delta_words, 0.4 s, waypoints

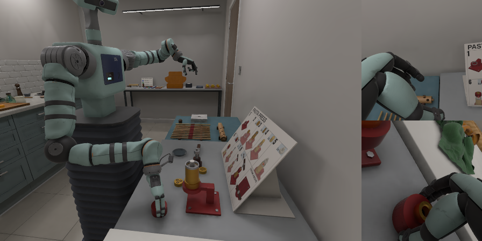R -82 477 483, 0 100 0, 25 0 -97, 52, tips 13 5 105, 18 70 106, 3 71 106. L 58 59 1029, 19 87 -46, -92 0 -39, 34, tips 13 -7 105, 13 -71 105, 5 -36 62. Base. Camera 499, -1 32 95, 100 2 0

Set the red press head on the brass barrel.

R up 3 tipaway 0 close 18t501519498i499487499m500492498 L right 0t500500500i500500500m500500499 B500500500
